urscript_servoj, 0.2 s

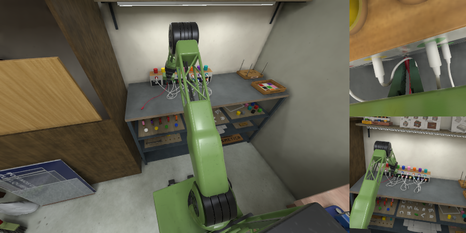R joints 7 49 83 17 21 -9, 1090 -110 34, 48 4 -88, -18 -97 -14, 11. Torso joints 584. Base. Camera 16 169 647, 67 -23 -71, -32 -95 0
servoj([0.1300, 0.8568, 1.4521, 0.2923, 0.3595, -0.1599])
rq_move(229)
set_torso([0.584])
set_base([0.000, 0.000, 0.0000])

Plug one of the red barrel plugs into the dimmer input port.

servoj([0.1303, 0.8703, 1.4204, 0.2792, 0.3712, -0.1458])
rq_move(254)
set_base([0.000, 0.000, 0.0001])
